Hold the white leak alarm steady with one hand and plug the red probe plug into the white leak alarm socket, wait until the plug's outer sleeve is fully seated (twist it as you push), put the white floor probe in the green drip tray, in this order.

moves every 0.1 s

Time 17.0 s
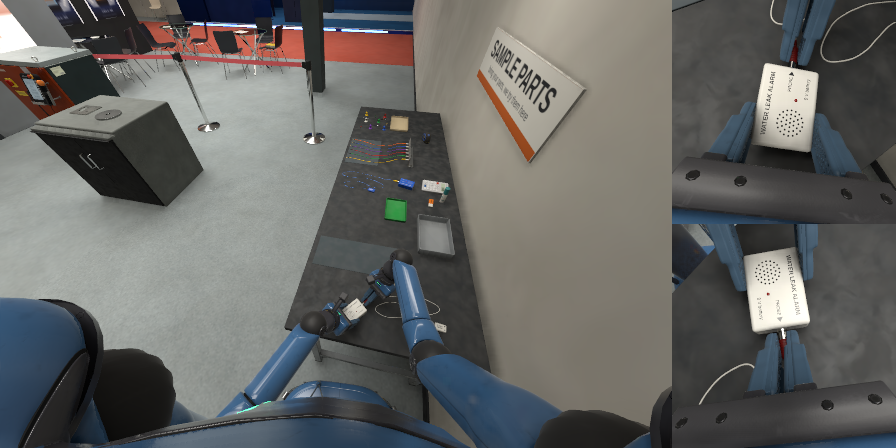C549 R527708337455583467438497578009e556643278 L514709326550577540562500422059e440650237

R493499495487500494500
R493499495496500501500
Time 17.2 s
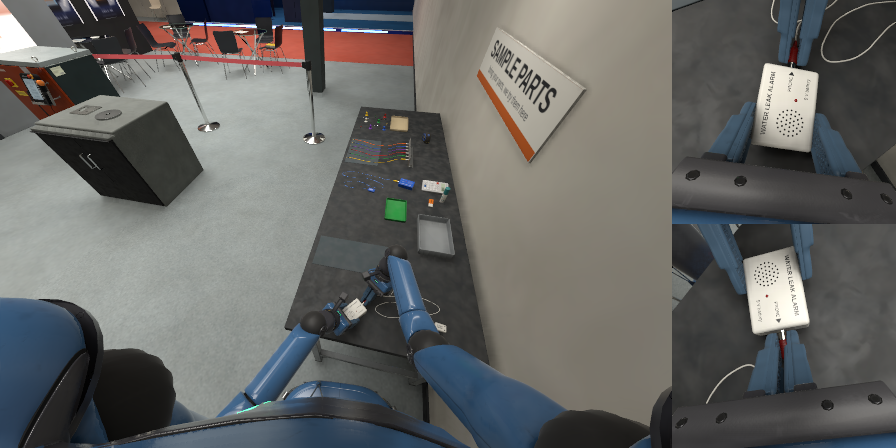C549 R527708337461583461438508578009e554641282 L514709326550577540562500422059e440650237

R494499495505500508500 L506503504
R494499495505500508500
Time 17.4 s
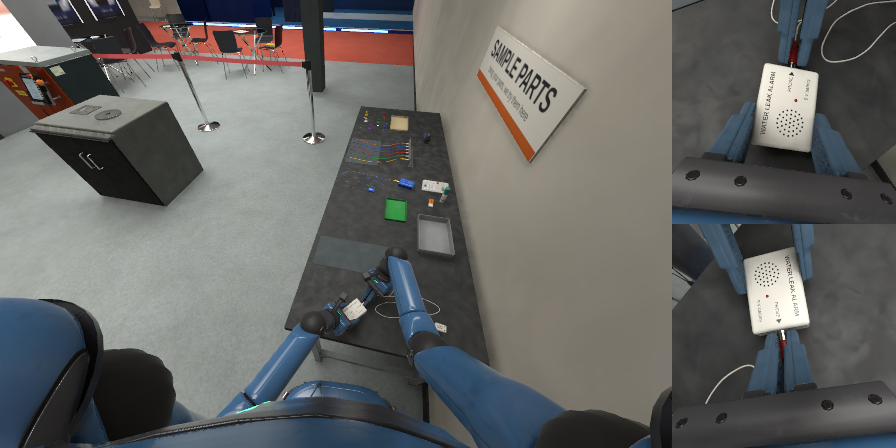C549 R527708336458583464438502578009e555643279 L514709326550577540562500422059e440650237

hold
hold
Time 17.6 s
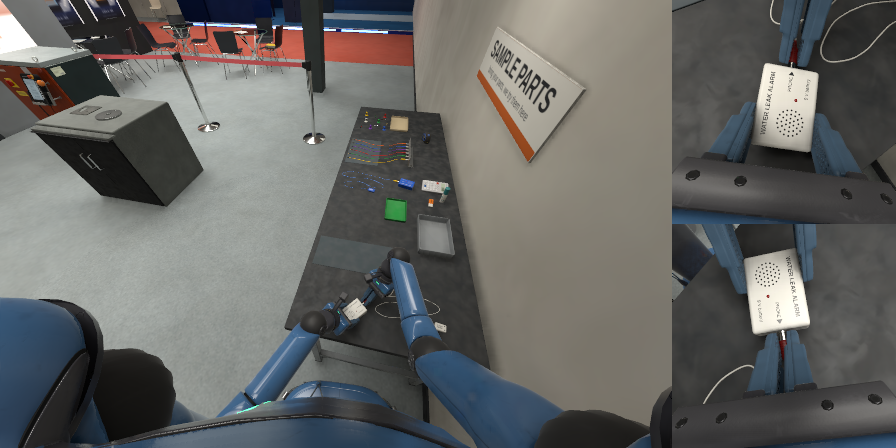C549 R527708337456583466438499578009e555643278 L514709326550576540562500422059e440650237

hold
R496500498 L503502502
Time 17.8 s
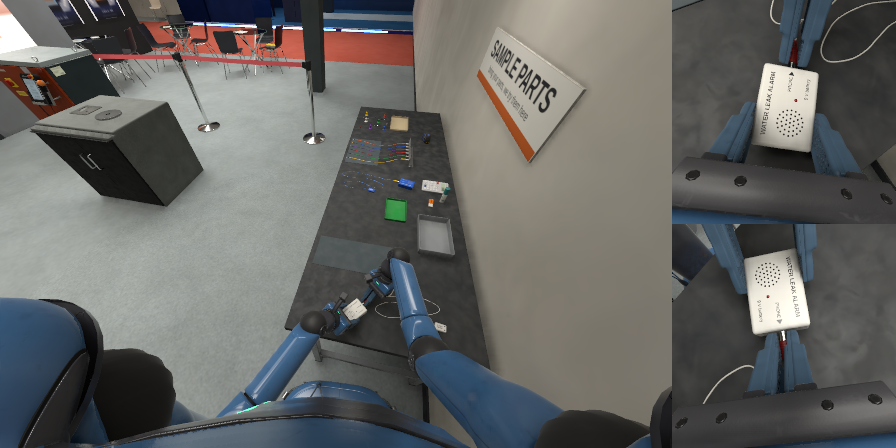C549 R527708336456583466438500578009e555643278 L514709326550577540562500422059e440650237

R499500499 L500502500
R501500501 L499502499
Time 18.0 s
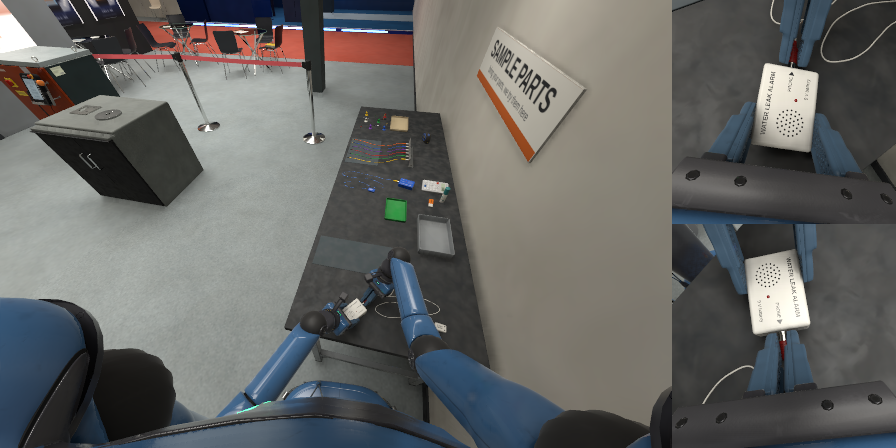C549 R527708336455582465438499578009e555643279 L514709326550576540562500422059e440650237

R502500502 L497501498
R503499503
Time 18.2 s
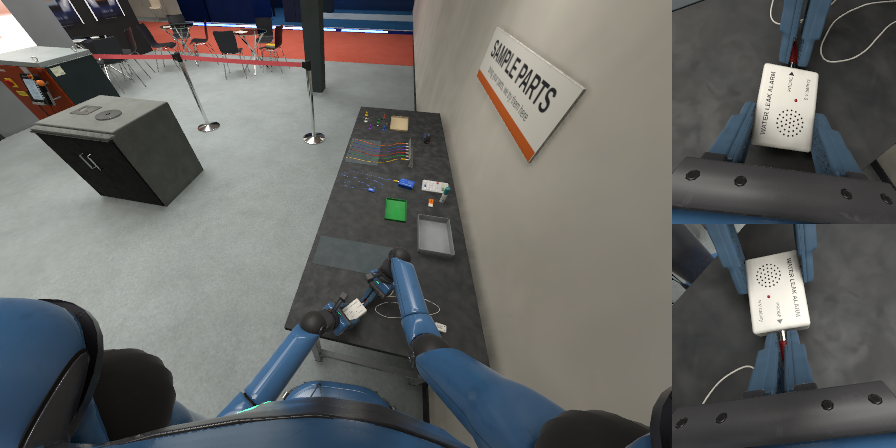C549 R527708336454581464438499578009e556642280 L514709326551576540562500422059e440650237

hold
hold
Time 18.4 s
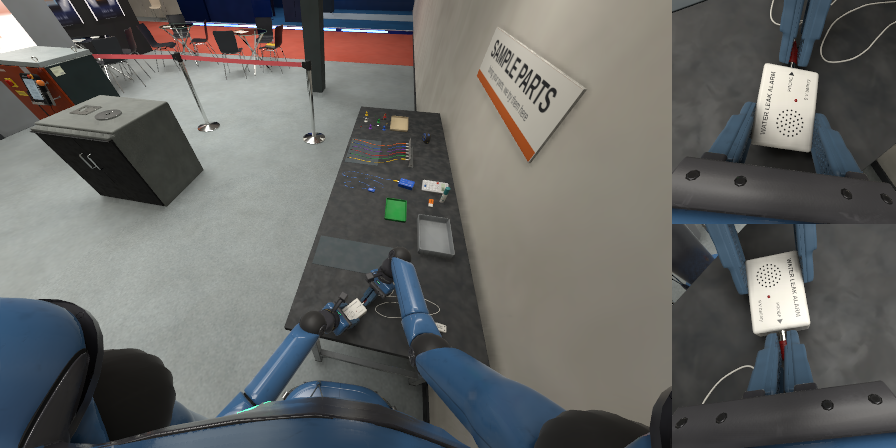C549 R527708336454581464438499578009e556642280 L514709326551576540562500421059e440650237

hold
R500500500500500500500 L500500500
hold
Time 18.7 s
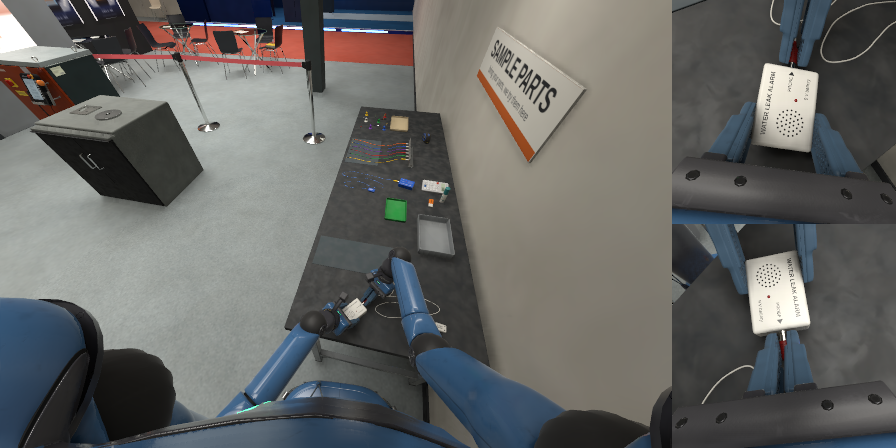C549 R527708336454581464438499578009e556642280 L514709326551576540562500421059e440650237

hold
hold
R500499500500500500523 L500500500500500500527
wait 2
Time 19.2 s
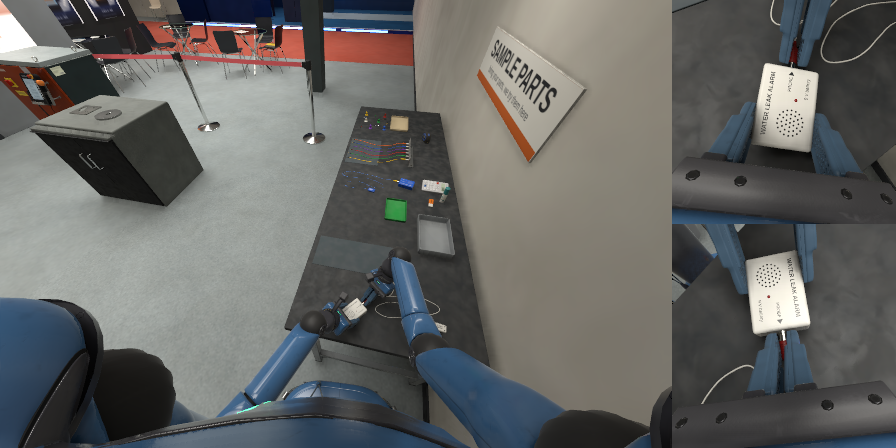C549 R527708336454581464438499578009e556642280 L514709326551576540562500421059e440650237

hold
hold
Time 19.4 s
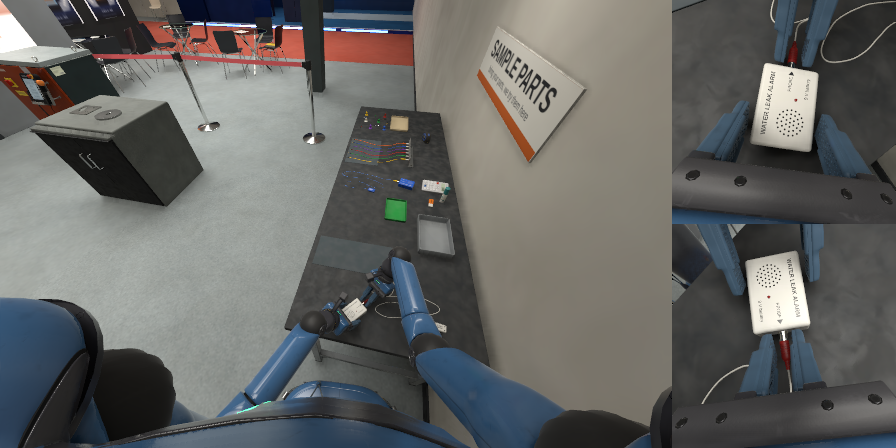C549 R527708336454581464438499578026e556642280 L514709326551576540562500421079e440650237

hold
R501497500501500498504 L498495498500500500503
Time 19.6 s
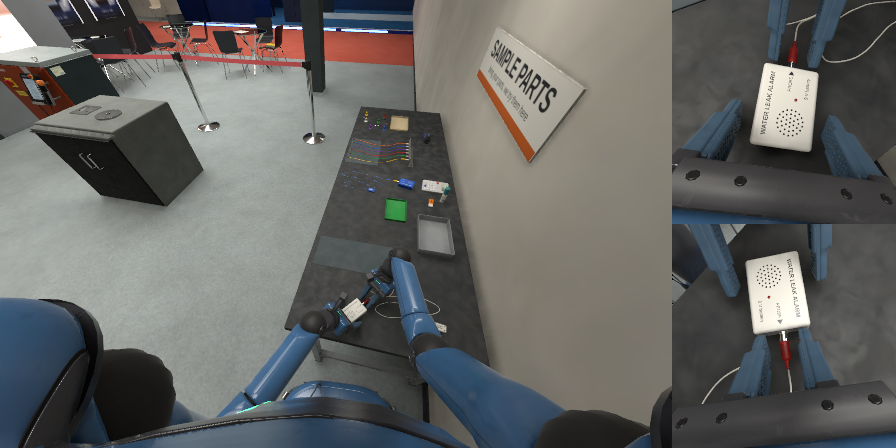C549 R527708337454581464438499578032e556642280 L514709326551576540562500421086e440650237

R504489502504501494500 L495486495
R508481503507499491507 L490476494500500500504
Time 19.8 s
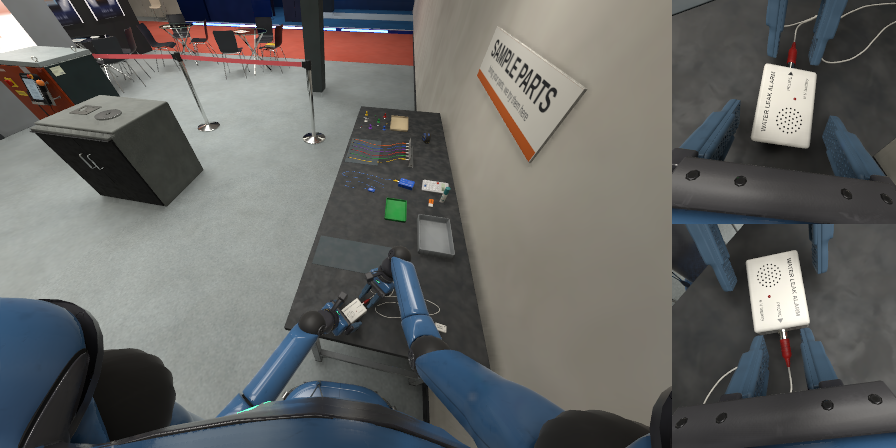C549 R528706337457584467438500579036e555643277 L513706325551576540562500421089e439649235

R513477502511493489500 L485466496500499500500
R520480498513485488507 L478464499
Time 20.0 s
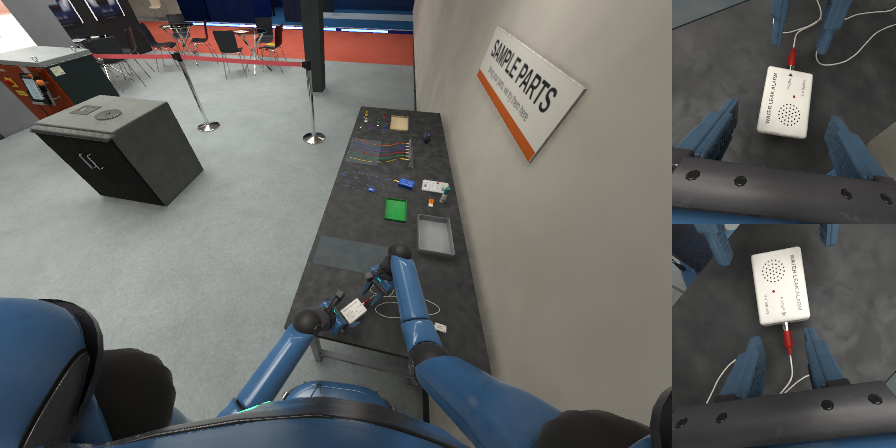C549 R531701338466590472435498576043e555645274 L509699324550576540562500422093e438649232

R530490494512475490500 L470470506499498501500
R537499492510467492507 L464477512499496501500
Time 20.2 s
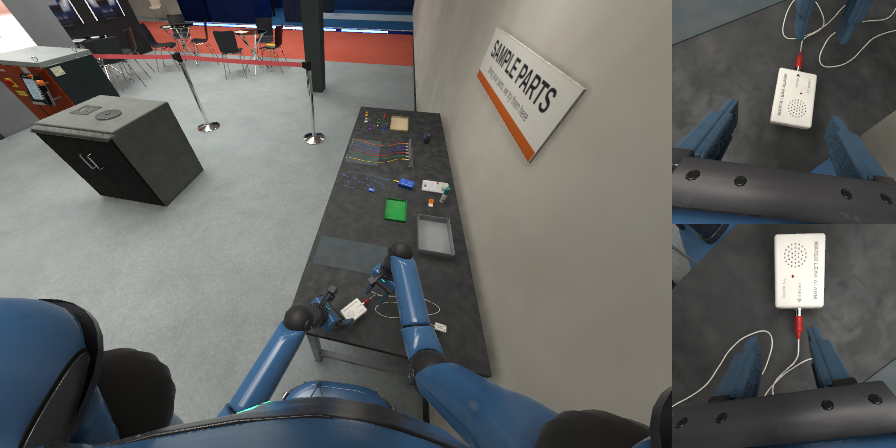C549 R537698337478595477422497562050e555646271 L503692325549577541563500423093e439648229

R539502491507465492500 L461482516499496501500
R540501490505464491507 L460484517499496502500
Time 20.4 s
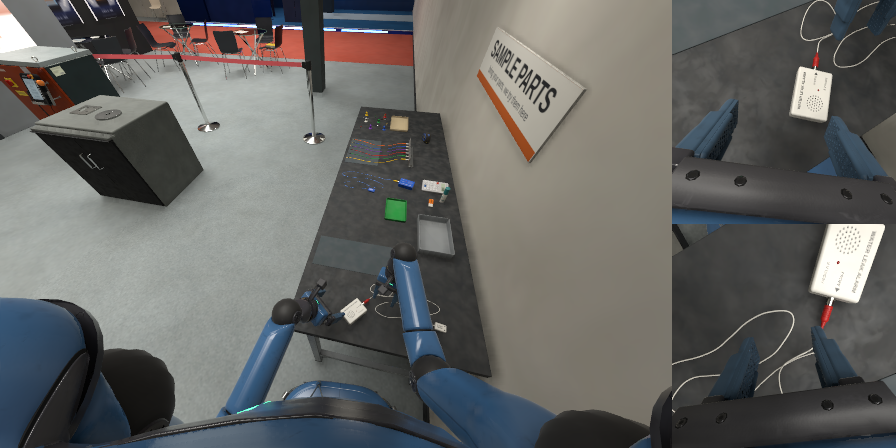C549 R546699335489597478408499540057e555647268 L494688328548577541566500425093e442648227

R540501488502463491500 L459485517499495502500
R539500487499463491507 L462486515499496501500
